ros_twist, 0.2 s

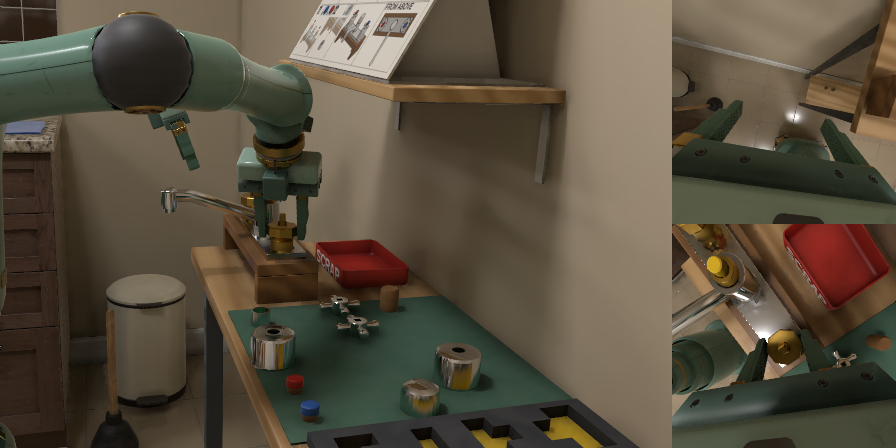R 554 -147 95, 13 32 -94, 92 -40 0, 45. L 473 308 120, 34 0 -94, 0 -100 0, 110. Base. Camera 298 -1183 385, 30 92 -25, 95 -30 4

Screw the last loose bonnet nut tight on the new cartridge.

right_twist: {linear: {x: 0.003, y: -0.002, z: 0.000}, angular: {x: -0.04, y: 0.02, z: -1.28}}
right_gripper: {position: 0.035}
left_twist: {linear: {x: 0.000, y: 0.000, z: 0.000}, angular: {x: 0.00, y: 0.00, z: 0.00}}
left_gripper: {position: 0.110}
cmd_vel: {linear: {x: 0.000, y: 0.000}, angular: {z: 0.00}}
